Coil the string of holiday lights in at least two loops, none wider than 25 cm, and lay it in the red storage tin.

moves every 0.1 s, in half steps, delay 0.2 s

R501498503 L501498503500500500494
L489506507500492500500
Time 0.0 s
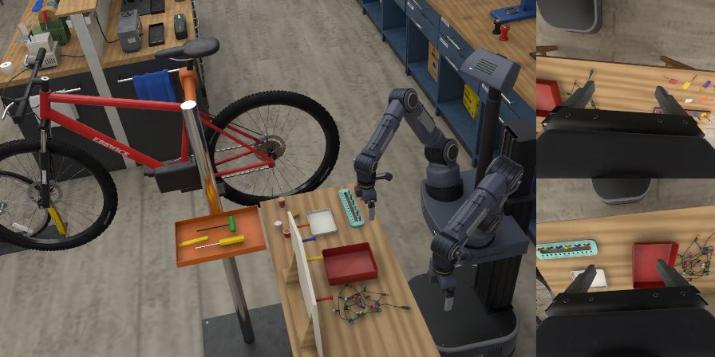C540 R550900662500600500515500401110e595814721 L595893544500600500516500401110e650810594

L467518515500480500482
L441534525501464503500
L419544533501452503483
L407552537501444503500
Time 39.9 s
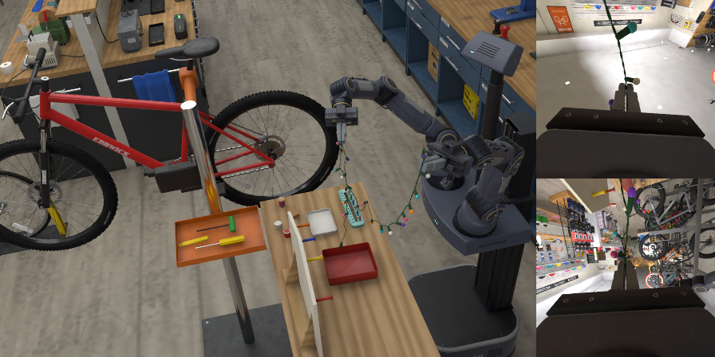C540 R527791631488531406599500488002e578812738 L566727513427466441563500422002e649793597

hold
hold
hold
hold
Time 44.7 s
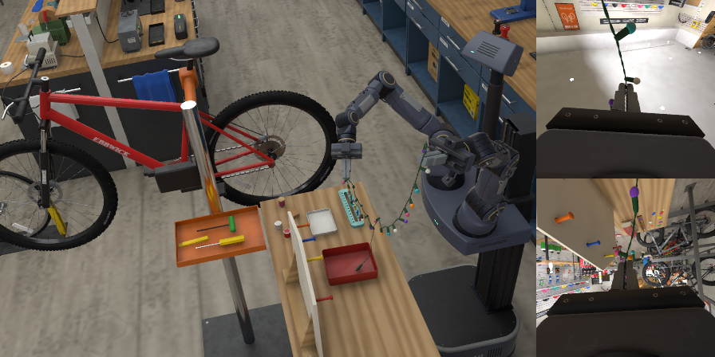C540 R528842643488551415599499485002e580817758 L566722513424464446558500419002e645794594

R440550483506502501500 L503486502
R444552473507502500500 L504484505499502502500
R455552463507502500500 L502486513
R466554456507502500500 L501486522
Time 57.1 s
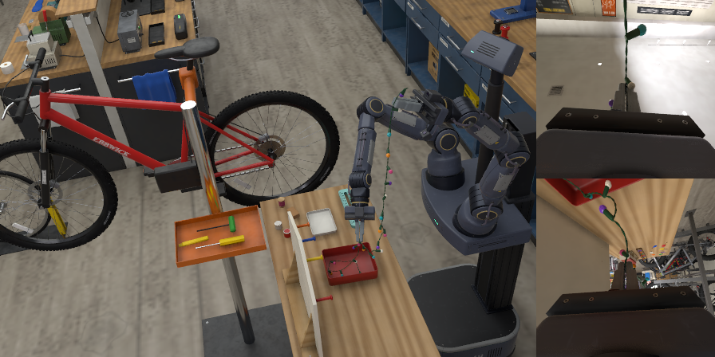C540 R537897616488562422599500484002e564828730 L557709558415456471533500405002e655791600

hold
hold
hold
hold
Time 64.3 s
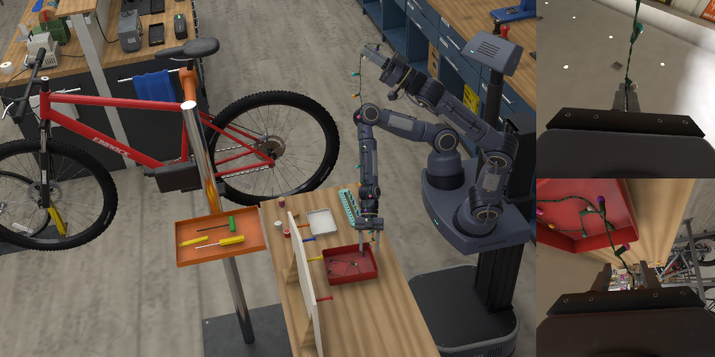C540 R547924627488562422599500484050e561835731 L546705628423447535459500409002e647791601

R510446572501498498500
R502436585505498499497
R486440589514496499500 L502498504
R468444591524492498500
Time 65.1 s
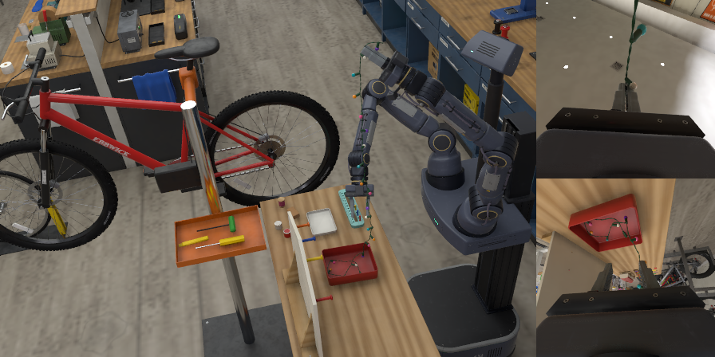C540 R541904658493575434599501490043e573826760 L546705628423447535459500409002e647791601

R460458574527492498500
R466464564523494497497
R475472546517494499500
R483480532512496500500
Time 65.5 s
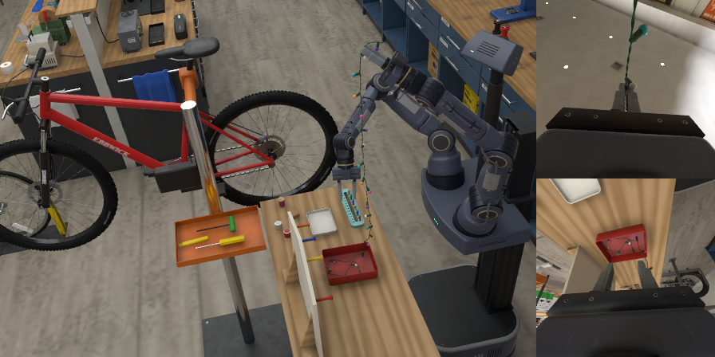C540 R531894675498587451600500496040e578823764 L546705628423447535459500409002e647791601

R493490515
hold
hold
hold
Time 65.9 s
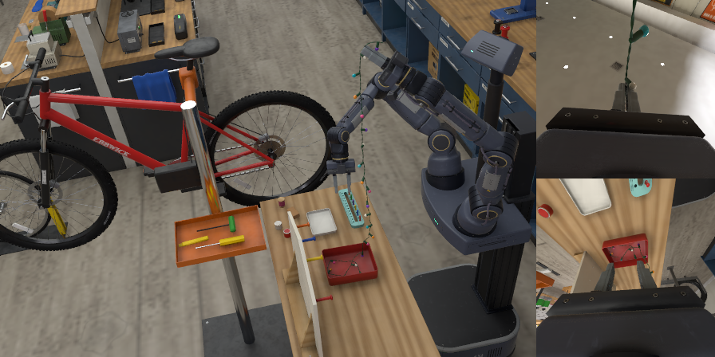C540 R528891681499590457600500498040e579821764 L546705628423447535459500409002e647791601

hold
R502498501
hold
hold
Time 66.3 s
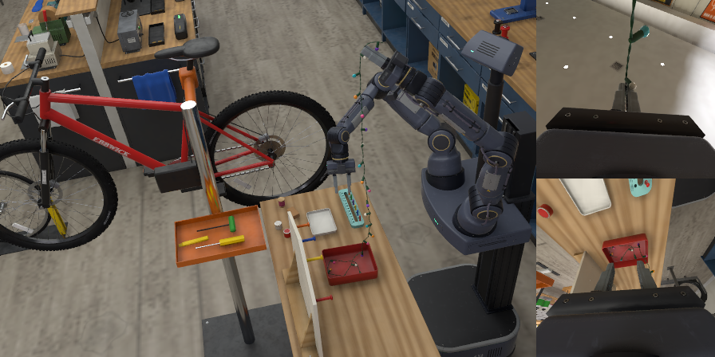C540 R528891681499590457600500498040e579821764 L546705628423447535459500409002e647791601

hold
hold
hold
hold
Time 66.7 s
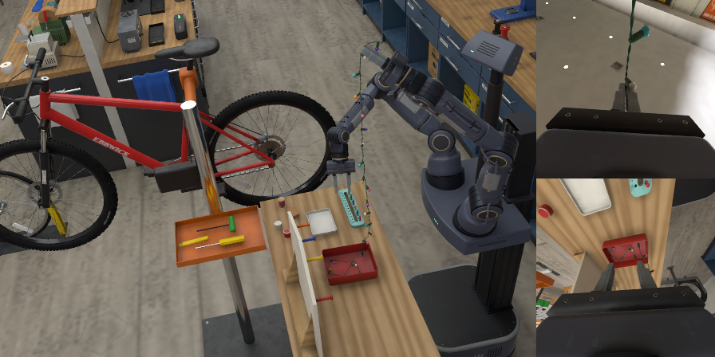C540 R528891681499590457600500498040e579821764 L546705628423447535459500409002e647791601

hold
hold
hold
hold
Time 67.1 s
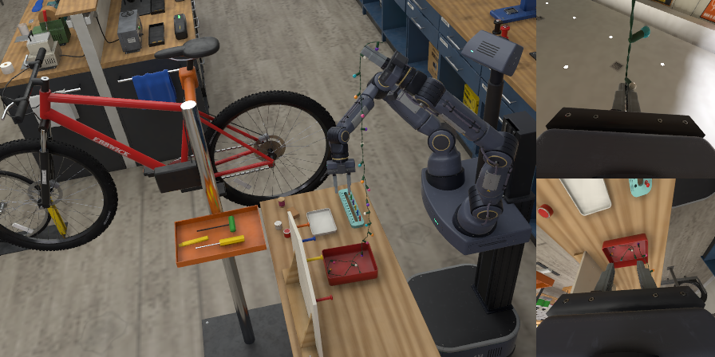C540 R528891681499590457600500498040e579821764 L546705628423447535459500409002e647791601

hold
hold
hold
hold
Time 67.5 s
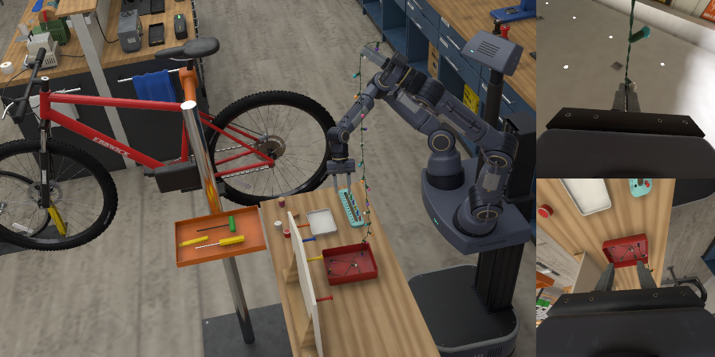C540 R528891681499590457600500498040e579821764 L546705628423447535459500409002e647791601

hold
hold
hold
hold
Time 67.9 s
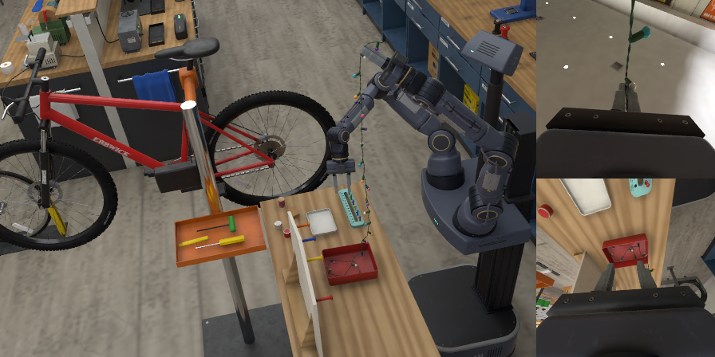C540 R528891681499590457600500498040e579821764 L546705628423447535459500409002e647791601

hold
L497500510
L489502522498500499500
L480504537499498497500
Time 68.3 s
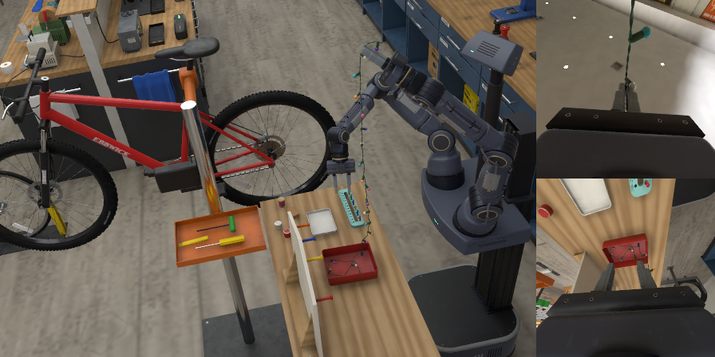C540 R528891681499590457600500498040e579821764 L546705628423447535459500409002e647791601

L472506546499498497500
L462508559498498496500
L455512564498496496500
L451518562499496495500
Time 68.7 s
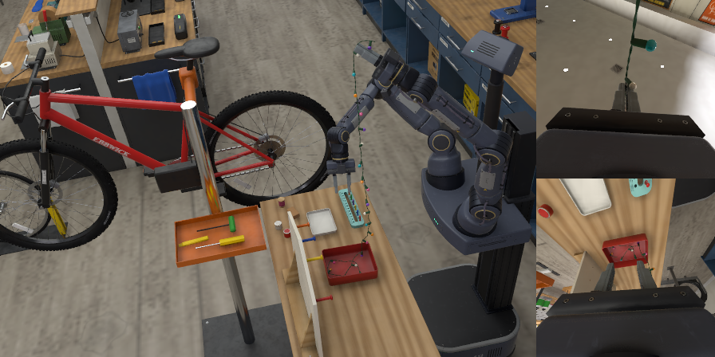C540 R528891681499590457600500498040e579821764 L541707636421449534460500408002e643790603

L445526553499496495500
L440536538498496496500
L436542524498496496500
L437550504499496495500
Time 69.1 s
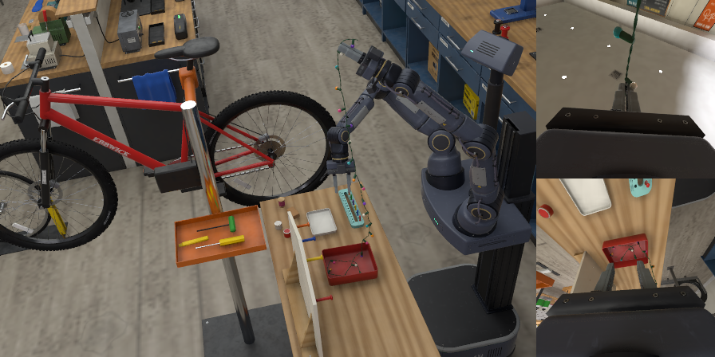C540 R528891681499590457600500498040e579821764 L529711648418453533463500407002e635790611

L442552488499496495500
L448556471499496495500
L456556457499496495500
L461558448497496493500
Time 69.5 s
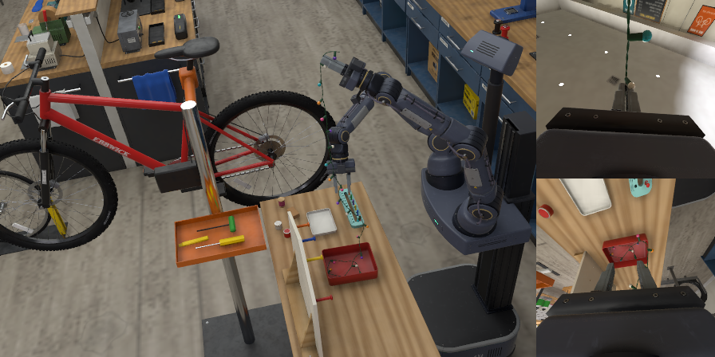C540 R528891681499590457600500498040e579821764 L515722649416456531465500406002e628791613

L471556443497496493500
L486556438498496496500
L499552436498496496500
L505540445
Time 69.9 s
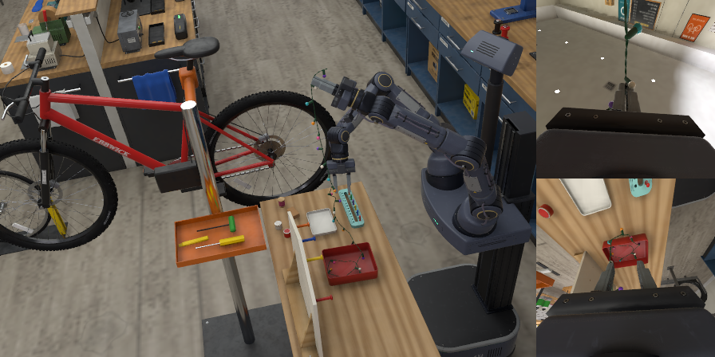C540 R528891681499590457600500498040e579821764 L507735638413460529468500405002e625794605

L508528460499498497500
L503516479
L504504493
hold
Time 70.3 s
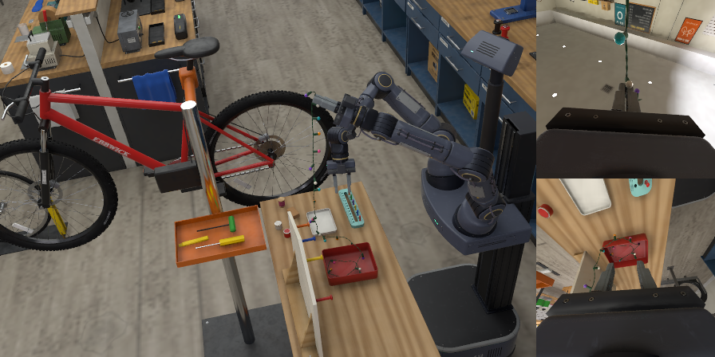C540 R528891681499590457600500498040e579821764 L507743627412462528470500405002e628798594

hold
hold
hold
hold
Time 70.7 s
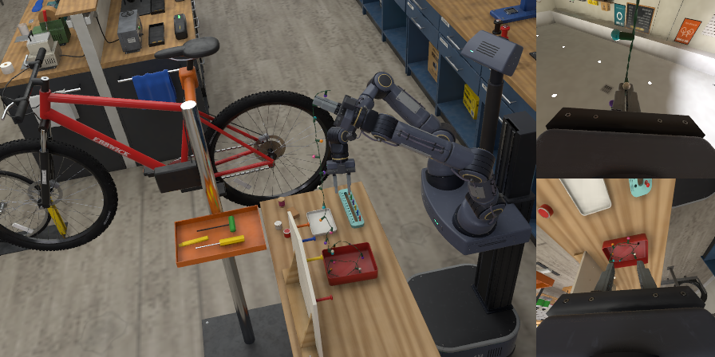C540 R528891681499590457600500498040e579821764 L507743627412463528470500405002e628798593

hold
hold
hold
hold
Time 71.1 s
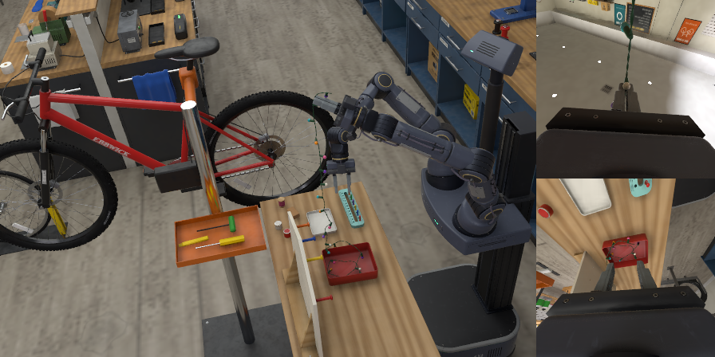C540 R528891681499590457600500498040e579821764 L507743627412463528470500405002e628798593

hold
hold
hold
hold
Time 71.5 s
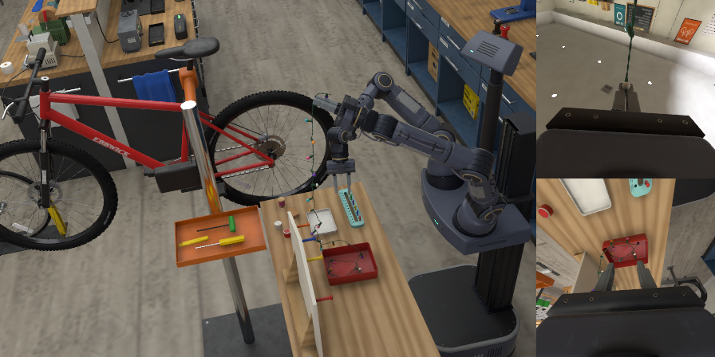C540 R528891681499590457600500498040e579821764 L507743627412463528470500405002e628798593

hold
hold
hold
hold
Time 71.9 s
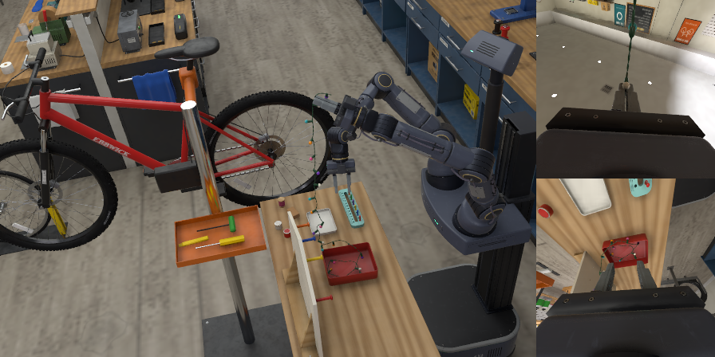C540 R528891681499590457600500498040e579821764 L507743627412463528470500405002e628798593

hold
hold
hold
hold
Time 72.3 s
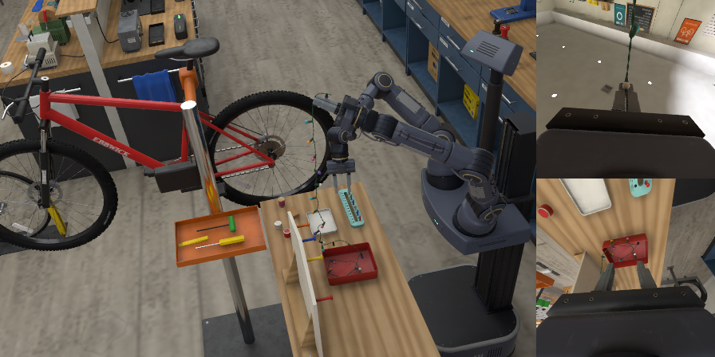C540 R528891681499590457600500498040e579821764 L507743627412463528470500405002e628798593

hold
hold
hold
hold
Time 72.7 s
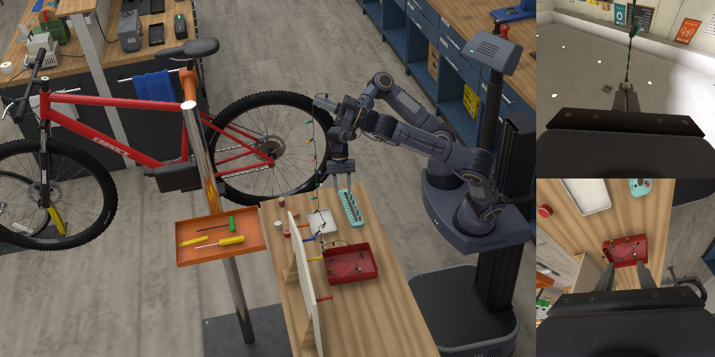C540 R528891681499590457600500498040e579821764 L507743627412463528470500405002e628798593

hold
hold
hold
hold
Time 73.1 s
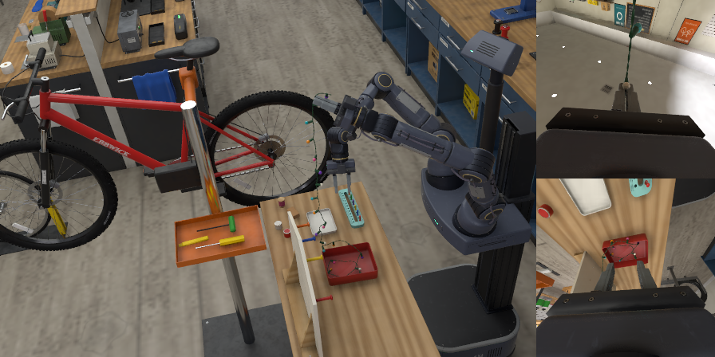C540 R528891681499590457600500498040e579821764 L507743627412463528470500405002e628798593

hold
hold
hold
L509482505500498500500
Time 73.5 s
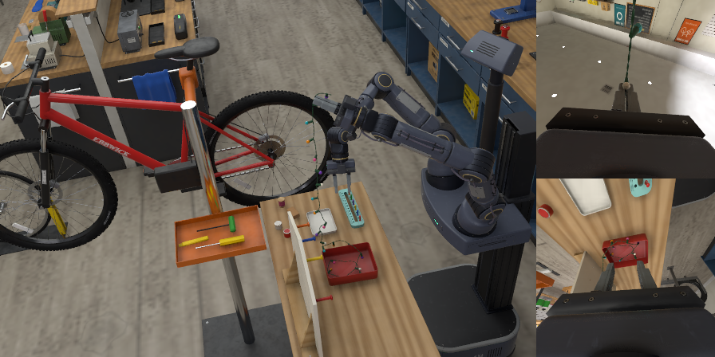C540 R528891681499590457600500498040e579821764 L507743627412463528470500405002e628798593

L513462510501498503500
L520440517501496505500
L523430516501494505500
L528420515501494505500
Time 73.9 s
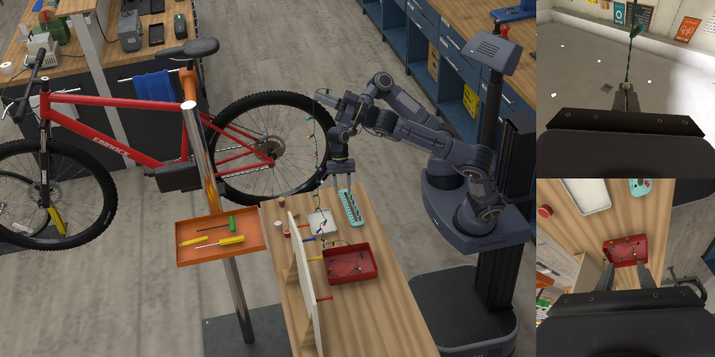C540 R528891681499590457600500498040e579821764 L508738628412462527471500404002e629796596

L529422506501494505500
L526432495502494504500e488492547
L522444487502494504500
L517458487
